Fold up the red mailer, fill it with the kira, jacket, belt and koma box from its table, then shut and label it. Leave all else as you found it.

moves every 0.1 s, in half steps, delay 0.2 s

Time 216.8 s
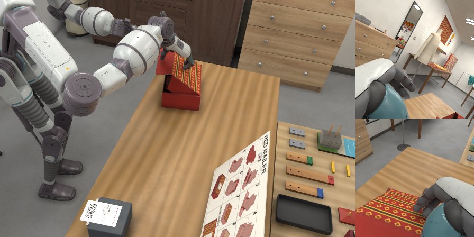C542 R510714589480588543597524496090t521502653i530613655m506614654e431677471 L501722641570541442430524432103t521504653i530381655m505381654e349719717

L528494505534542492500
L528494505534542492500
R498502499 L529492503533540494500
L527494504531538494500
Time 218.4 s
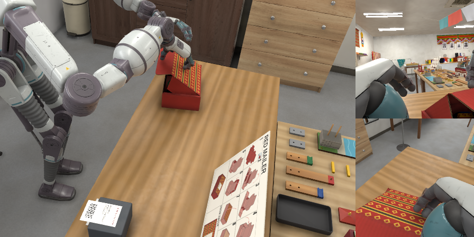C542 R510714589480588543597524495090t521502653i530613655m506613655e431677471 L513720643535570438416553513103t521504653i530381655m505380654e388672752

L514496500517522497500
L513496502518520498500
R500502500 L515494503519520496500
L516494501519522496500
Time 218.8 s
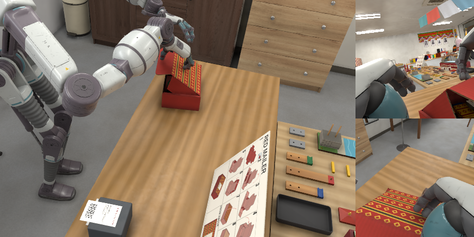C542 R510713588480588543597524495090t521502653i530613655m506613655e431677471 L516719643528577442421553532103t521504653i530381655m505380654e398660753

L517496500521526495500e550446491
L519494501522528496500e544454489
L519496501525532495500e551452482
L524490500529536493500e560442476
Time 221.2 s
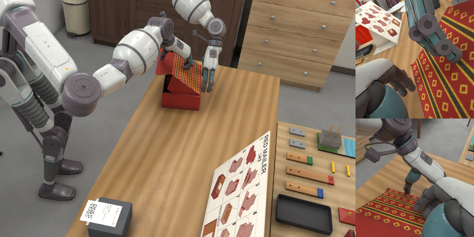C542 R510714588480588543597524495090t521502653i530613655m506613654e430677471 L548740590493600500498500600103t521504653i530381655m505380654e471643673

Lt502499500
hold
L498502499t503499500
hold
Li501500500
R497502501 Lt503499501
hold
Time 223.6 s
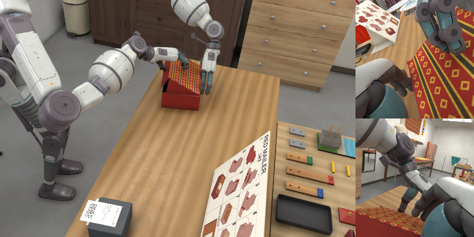C542 R509722588532586540594467495068t522511653i530599655m506602654e412691466 L547743590493600500498500600102t521503653i530381655m505380654e470645674

hold
hold
Lt504500501i501500500
hold
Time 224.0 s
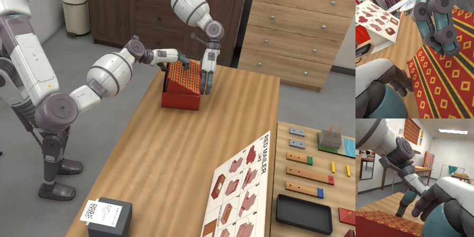C542 R511723588538583540592460495068t522511653i530599655m506602654e409695467 L547743590493600500498500600102t521503653i529380655m505380654e470645674

R506502499
hold
Lt503500500m500501500
Lt501496500i500502500m500502500
Lt501493501i500505501m500503500
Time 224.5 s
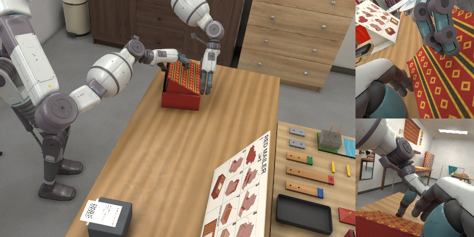C542 R511723588538583540592460495068t522511653i530599655m506602654e409695467 L547743590493600500498500600103t521504654i530381655m505380654e470645673

Lt501492501i500506501
Lt501494501i500504500
Lt501498500i500501500
Lt501501500i500498500m500499500
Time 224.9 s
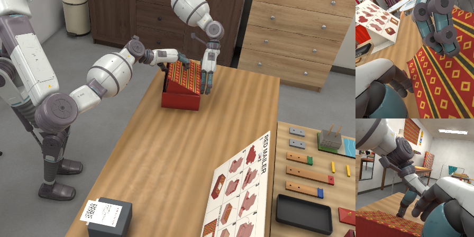C542 R511723588539583540592460495068t522511653i530599655m506602654e409695467 L547743590493600500498500600094t520498654i530385656m505383654e470645674

Lt501502500i500497500
Lt501503500
Li500498499
Lt501503499m500499500
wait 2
Li501499500
Lt502502500
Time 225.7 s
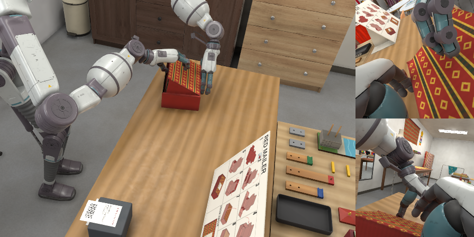C542 R511723588539583540592460495068t522511653i530599655m506602654e409695467 L547743590493600500498500600098t520500653i529383655m505382654e470645674

hold
Li500499500
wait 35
R500512500499500497500
R497522501
R497532501499500502500e493508503
R501532498501500506500t499507500i500497500m500497500e502500501
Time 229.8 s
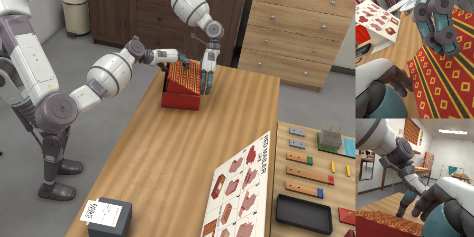C542 R511723588539583540591460495068t522511653i530599655m506602654e409695467 L547743590493600500498500600100t520502653i530381655m505382654e470645674

R503522499501500506500i500496500
R501512498
hold
Rm499495500
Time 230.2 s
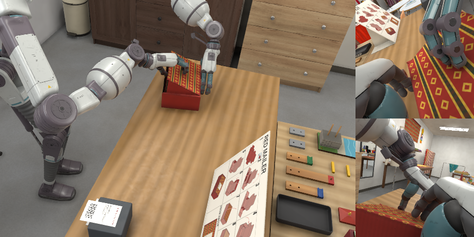C542 R510728588537584540592462495066t522513653i530597655m507603654e408696467 L547743590493600500498500600100t520502653i530381655m505382654e470645674

hold
R490504500500500507500t500503500i500503500m499498500
R480502501500500510500t499498500i500509500m499502500
R480504501501500513500t500494500i500513500m499503500
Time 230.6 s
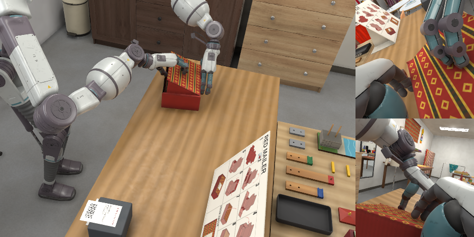C542 R510728588537584540592462495065t522513653i530595655m506603655e408696467 L547743590493600500498500600100t520502653i529381655m505382654e470645674

R486508500501502513500t500494500m500501500
R487512501501502516500 Lt501502500m500499500
R489514502501500520500m499496499
R490514500501500523500m499493499
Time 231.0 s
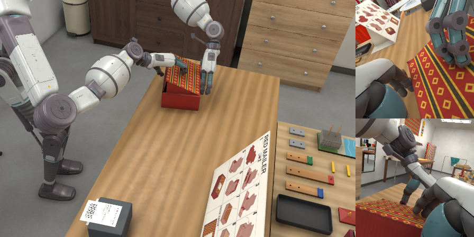C542 R506729588531586540595468494081t522508654i530608655m506613655e408695466 L547743590493600500498500600101t521502653i530381655m505381654e470645674

R493514500501500523500m499492499
R493516500501500520500m499491499
R497512501500500517500e519484501
R498512499500500514500m500493500
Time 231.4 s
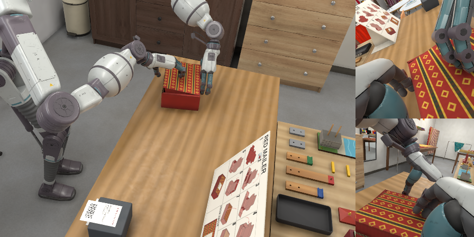C542 R504732588519589541598482494082t522507653i530608655m506611654e411693466 L547743590493600500498500600103t521504653i530381655m505381654e470645674

R501512498501500513500
R500512500 Lt500499500
R499512502
Rm499499501
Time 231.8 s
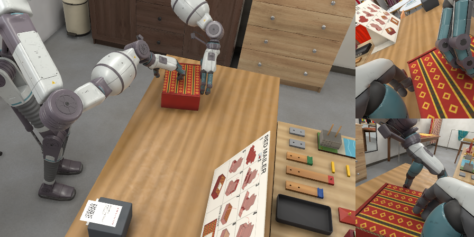C542 R504734588511590542599491494079t522507653i530608655m506606654e413691466 L547743590493600500498500600103t521504653i530381655m505381654e470644674

hold
Rm499500501
R500508500
hold
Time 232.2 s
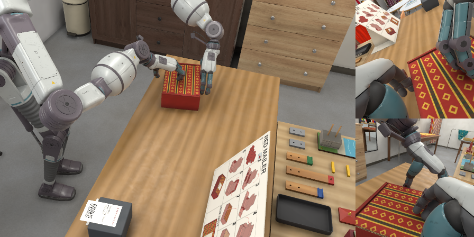C542 R503734588511590541599490494080t522507653i530608655m506606654e413691467 L546743590493600500498500600102t521503653i530381655m505381654e470645674

Rm499500501e489520509 Lt501501500
Rm499501501e475542519
Re466554528
Rm499502501e463556533
Re462556534
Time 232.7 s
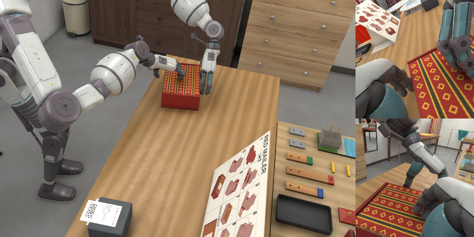C542 R503735588511590541599490494080t522507653i530608655m506607654e411695468 L546743590493600500498500600102t521504653i530381655m505381654e470645674

Re461556539
Rm499503502e462556542
Re461554546
Re461554551
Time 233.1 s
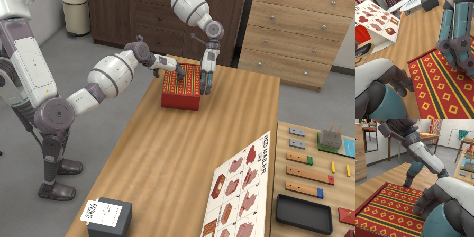C542 R503735588511590542599490494080t522507653i530608655m506607654e403706474 L546743590493600500498500600103t521504653i530381655m505381654e470645674

Re460554555
Rm499504501e462552559
R503508499e463550562 Lt501500500
Re464548567
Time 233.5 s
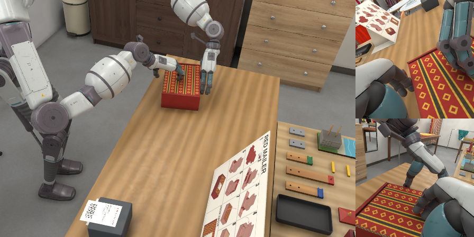C542 R503734588511590542599490494080t522507653i530608655m506607655e395716484 L546743590493600500498500600103t521504653i530381655m505381654e470645674

Rm499505500e464546570
Re465544573
Re467540577
Rm499503501e467536579 Lt501499500i500501500m500501500
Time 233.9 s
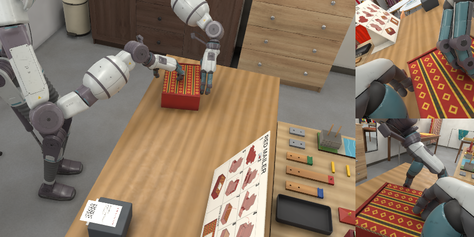C542 R503734588511590542599490495080t522507653i530608655m506607655e387726496 L546743590493600500498500600103t521504653i530381655m505381654e470645674

R497498498t500503500i500496500m500497501e475526561 L502500501t500496500i500504500m500504500
R487482494t500506500i500493500m500493500e486512527 L502498501t500492500i500507500m500508500
R470460477497502501500t500510500i500490500m500488500 L503494499t500490500i500510500m500510500
R451438452497502498500t500511500i500489500m500488500 L501490498t500489500i500511500m500511500
